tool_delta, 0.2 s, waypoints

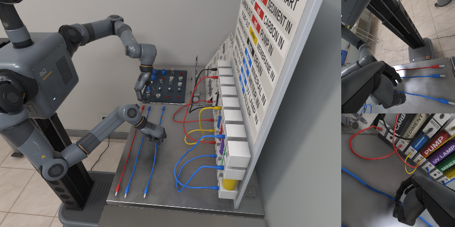R -88 775 665, 1 100 0, 99 -1 -13, 0, tips 18 36 108, 24 52 109, 6 45 63, -13 42 57. L -128 637 841, 41 91 -5, 78 -32 54, 29, tips 17 -24 124, 26 -70 125, 6 -70 125, -15 -70 121. Base. Camera 791, -2 67 74, 100 3 0

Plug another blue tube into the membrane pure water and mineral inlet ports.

R499495463489498505500t502514493i499487491m500500500r500500500 L499497504500500500501t500500499i500499500m500500500r500499500 B500500500
